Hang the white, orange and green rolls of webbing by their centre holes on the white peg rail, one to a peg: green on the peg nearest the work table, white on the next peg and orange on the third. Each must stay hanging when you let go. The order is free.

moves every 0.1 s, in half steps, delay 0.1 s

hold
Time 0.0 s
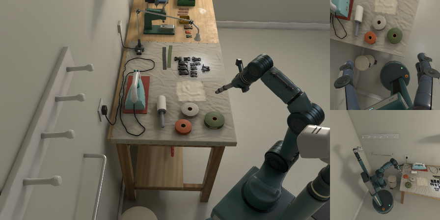C550 R573709456481590539596509526106t500436622i510562623m490562623e619682395

Rt500497499i500503499m500503499
Rt500489494i500512494m500512494
Rt500479486i500522486m500522486
Rt500475481i500526481m500526481
Rt500480483i500520483m500520483
hold
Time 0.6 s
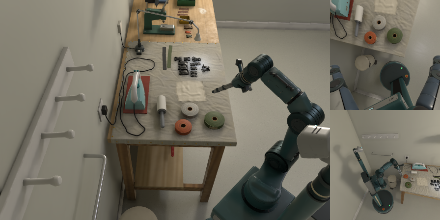C550 R573709456481590539596509526106t500412605i510589606m490589606e619682395

hold
hold
R497504502
R483520511503496500500t500509508i500493505m500493505
R467540526504494502500t500512510i500490507m500490507
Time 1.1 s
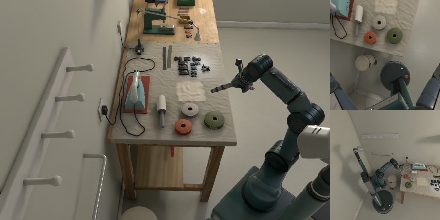C550 R571711457480590540596509527106t500409602i510589606m490589606e619682396

R452554546506488501500
R443558563508486501500i500495502m500495502
R437556576510484503500t500498497i500491505m500491505
R437554581510486503500t500504502i500489508m500489508
R438552583510486503500t500512508i500488508m500488508
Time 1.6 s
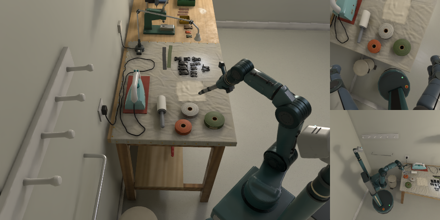C550 R555727476474587543591508540106t500421612i510573617m490573617e608683407

R437550581510486503500i500488507m500488507
R434550578510486503500t500510507i500494503m500494503
R435554575510486503500t500510506i500495503m500495503
R433560566512484503500t500505503i500496502m500496502
R433566556512482503500t500503502e454544552
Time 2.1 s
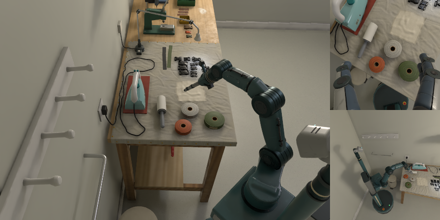C550 R537743496467583545585506553106t500436622i510563623m490563623e593691424

R441578529514478504500t500503501e469544538
R453590499515476503500t500508503i500494503m500494503
R476590463515476503500t500502500i500499500m500499500
R493588437514478504500t500507503i500493502m500493502
R510584423510486503500t500498499i500502499m500502499
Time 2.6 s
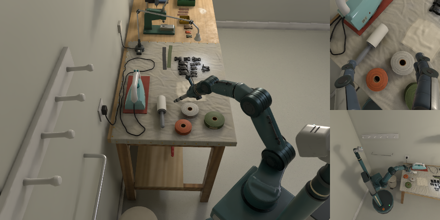C550 R529764492456577547574501568103t500441624i510558625m490558625e590698426

R517582422
R517584428t500496498
R513586439
R506576459
R499560480
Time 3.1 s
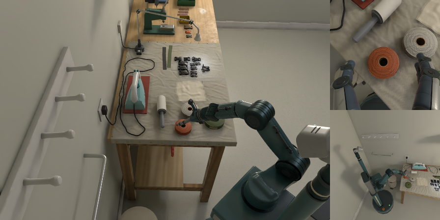C550 R532786475455576547572500569106t500438623i510561624m490561624e592709418

R498536494
hold
hold
hold
hold
hold
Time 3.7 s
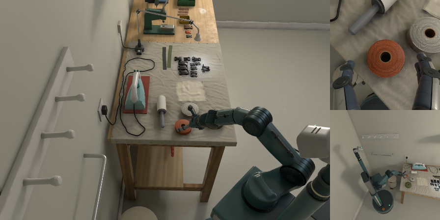C550 R532790475455576547572500569106t500438622i510561624m490561624e592712417

R492512509
R485526517
R485534517
R490538510
R497534505
R498528501
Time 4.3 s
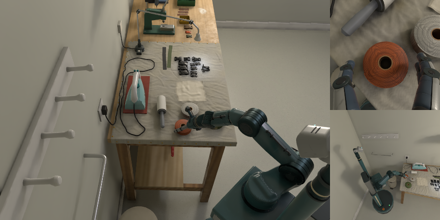C550 R529798478455576547572500569106t500438622i510561624m490561624e588721420

hold
R500504500
hold
hold
Rt500504500i500497500m500497500
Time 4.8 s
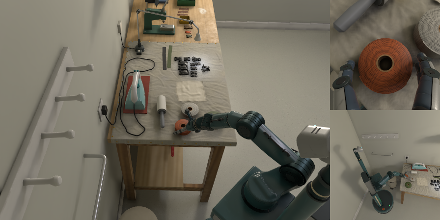C550 R529801478455576547572500569100t500442622i510557624m490557624e588723421

Ri500496500m500496500
Rt500504499
Rt500504499i500497499m500497499
Rt500503500i500497499m500497499
Rt500503500i500496499m500496499
Rt500503500i500496500m500496500
Rt500503500i500495500m500495500
Rt500503500i500495500m500495500
Rt500503500i500495500m500495500
Rt500500501i500499500m500499500
Rt500510502i500492501m500492501
Rt500522501i500484501m500484501
Rt500530499i500477500m500477500
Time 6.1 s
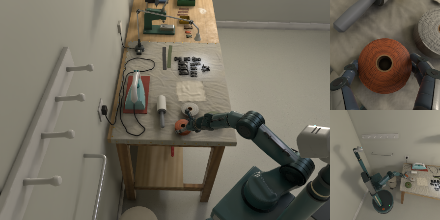C550 R529801478455576547572500569083t500450623i510548623m490548623e588723421

hold
Rt500530498i500475499m500475499
hold
hold
hold
R502494499
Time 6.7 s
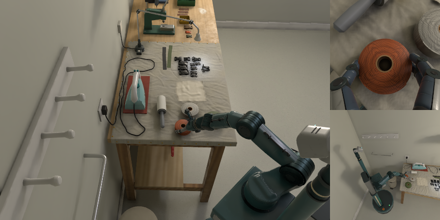C550 R529801478455576547572500569082t500451623i510547623m490548623e588723421

R502482499e500482500
R500464500e498464501
R499452498e498452501
R502448499e500450500
R502450499e500450500
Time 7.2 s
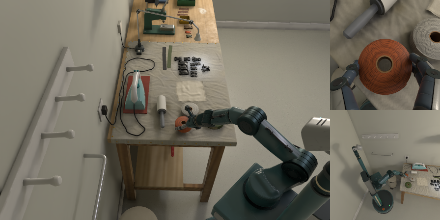C550 R529791478455576547572500569082t500451623i510547623m490548623e588713421

R502460499e500460500
R500476500e500476500
hold
hold
hold
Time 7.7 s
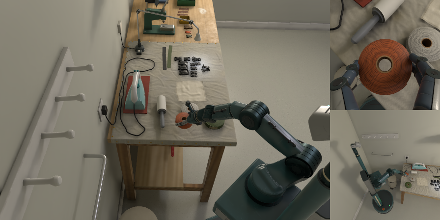C550 R529786478455576547572500569082t500451623i510547623m490548623e588708421

hold
hold
R499472493504496505500
R497446487506492511500
R493436478507490512500
R490440475508492514500
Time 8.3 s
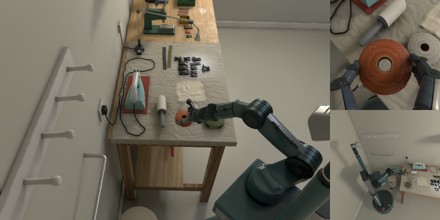C550 R528777476448571547569502573082t500451623i510547623m490548623e591701418

R489442473510492512500
R484432464511490514500
R475420453512486518500e513438474
R468414447513486520500e508438475
R463416445513486520500e507442477
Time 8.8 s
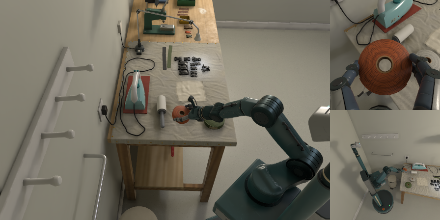C550 R522758466433557548560503580082t500451623i510547623m490548623e594688411

R462418443515484522500e508454475
R459420443515484522500e508456478
R457420440513486520500e504462479
R456424438513486520500e502468480
R456426435513484520500e502472483
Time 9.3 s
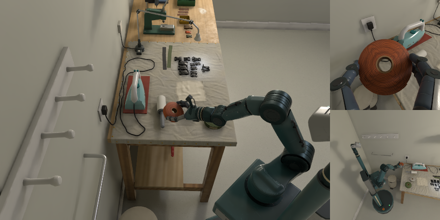C550 R511736450418537544549503587082t500451623i510547623m490548623e596677405

R456426435513484520500e502478483
R458428434513486520500e500482484
R458430431513486520500
R458430428512486521500
R460432424513486520500
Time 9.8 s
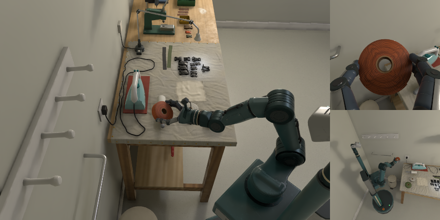C550 R500717432408516536536500593082t500451623i510547623m490548623e596673400

R464432423513486520500e494490489
R466434422513486520500e491488495
R467434424512486518500e489492496
R469434423512486518500e488494497
R473434419513486520500e484494500
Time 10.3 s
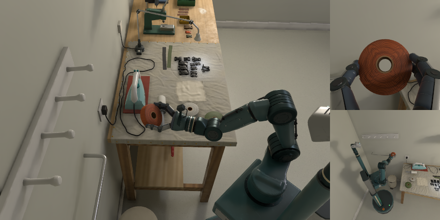C550 R490697408403494524524493597082t500451623i510547623m490548623e594670398

R476434419513486520500e482494497
R476434419513486520500e481496495
R479434417513486520500e476498496
R481434418513486520500
R480432421513484520500
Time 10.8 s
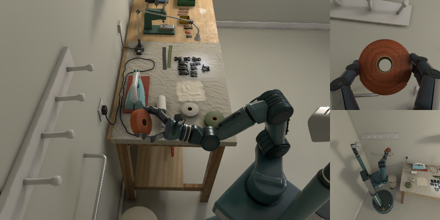C550 R483679386404475509514484598082t500451623i510547623m490548623e589669397

R480430421515484522500
R480430421515484522500
R477430423513484523500
R473428427513484523500
R467428429515484522500
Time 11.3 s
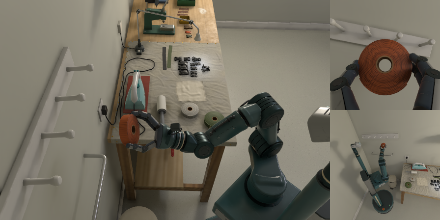C550 R477662367410458493505475597083t500451623i510547623m490548623e579671394

R461428432515486522500
R454430439512488518500
R446432446508490514500
R449444462
R457462478
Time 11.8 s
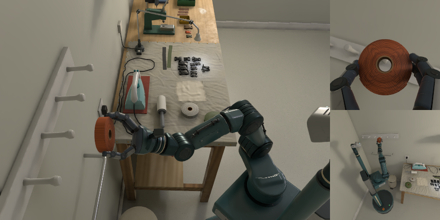C550 R462643351417447481499466594083t500451623i510547623m490548623e563674389

R474478493501500502500
hold
hold
hold
hold
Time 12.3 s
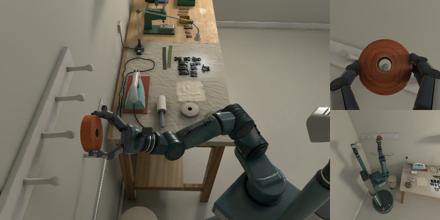C550 R460642351418447480500466594083t500451623i510547623m490548623e559675387

hold
hold
R507496499
hold
hold
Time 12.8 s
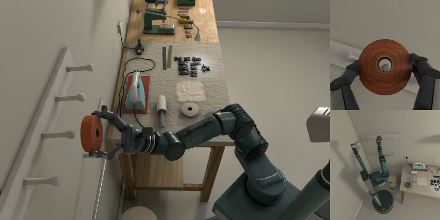C550 R460642350418447480500466594083t500451623i510547623m490548623e559675387

hold
R491502502
R480506503
R475506504
R475504504
R477502503
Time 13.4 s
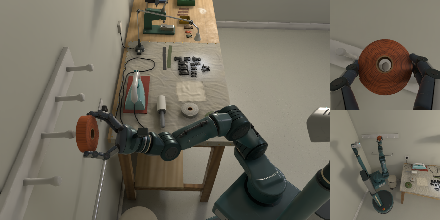C550 R455643351418447480500466594083t500451623i510547623m490548623e554677386

R477502500
R480500501
R477500500
R473500501
R470502501
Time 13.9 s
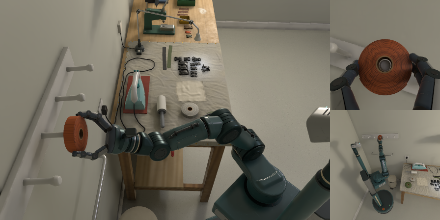C550 R448644351418447480500466594083t500451623i510547623m490548623e547680385

R467502501t500529498m500474500
R467502501
R467506501
R473508501
R486506501
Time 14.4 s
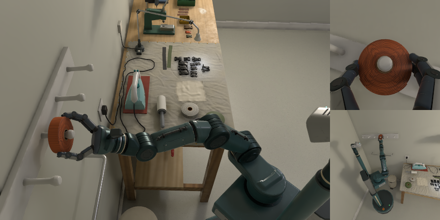C550 R438645352418447480500466594083t500450622i510547623m490548623e539684382

hold
R506498501
hold
hold
hold
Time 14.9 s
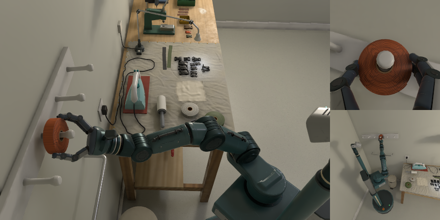C550 R437646352418447480500466594083t500450622i510547623m490548623e538684382

Rt500515501i500488501m500487501
R506500501t500501500i500500501m500500501
Rt500499500i500502500m500501500
R510498500t500497500i500502500m500502500
R524496498t500497500i500503500m500503500
R544494498t500493500i500507500m500507500
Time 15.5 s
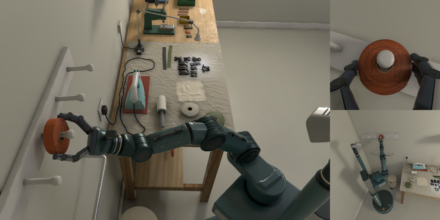C550 R438646352418447480500466594089t500447622i510550623m490551623e540684383

R566492499t500488499i500514499m500515498
R577490500i500513498
R566492499t500492498
R544494498
R522496498
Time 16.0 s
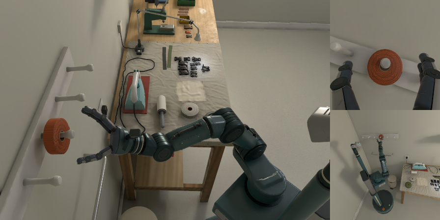C550 R454645351418447480500466594106t500434620i510565622m490566621e553678386

hold
R504498499i500501500
R506498501
R510500503t500498499i500503499m500502499
R523516513t500496497i500505497m500505497
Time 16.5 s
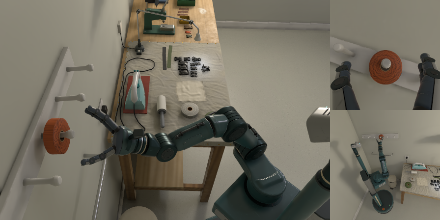C550 R455645352418447480500466594106t500432619i510567621m490567621e554677387

R540534524498502497500i500504497
R554548539490510490500
R563554550482518484500
R562560555480522478500t500499500
R557560559478524476500
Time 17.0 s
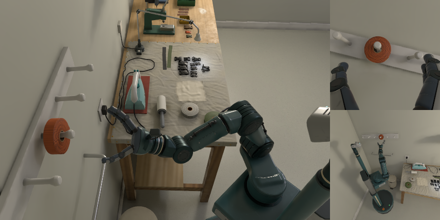C550 R468658362411455495507476597106t500428617i510571618m490571618e569673391

R553560563477524477500e557492508
R551558564478524479500e550490508
R551558567480524478500e544484513
R548558569478524476500e538482518
R545560569477524477500e535486518
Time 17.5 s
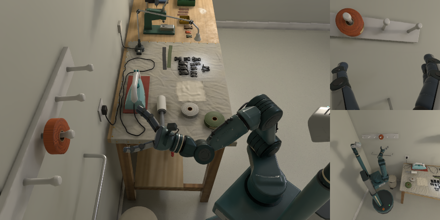C550 R482676382406478524526493596106t500428617i510571618m490571618e582669394

R546558571477524477500
R547558572477524477500
R549556574478524476500
R548556577478524476500
R550558578477522477500
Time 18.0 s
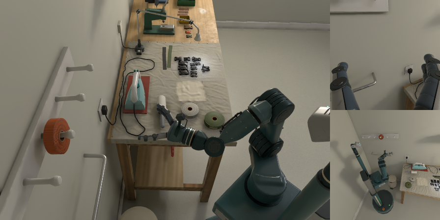C550 R493691400410502544544503590106t500428617i510571618m490571618e592668398

R552558578478522479500
R554558577480524478500
R554556574480524478500
R556556573480522478500
R559556573478522479500
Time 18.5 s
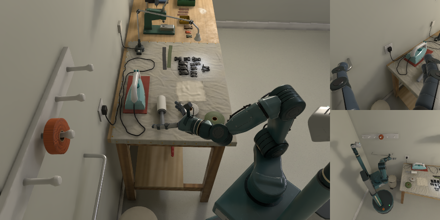C550 R507707421424528558562509578106t500428617i510571618m490571618e601667400

R560556572478522479500
R563556570480522478500
R564558567480522478500
R565558566480522478500
R567558564480522478500
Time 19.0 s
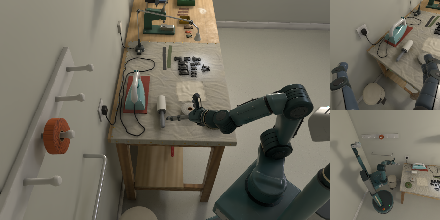C550 R524723440444553564578508562106t500428617i510571618m490571618e607667401

R569560560480522478500
R567562559480524478500
R568562556480524478500
R568564556481520479500
R568566556487514487500
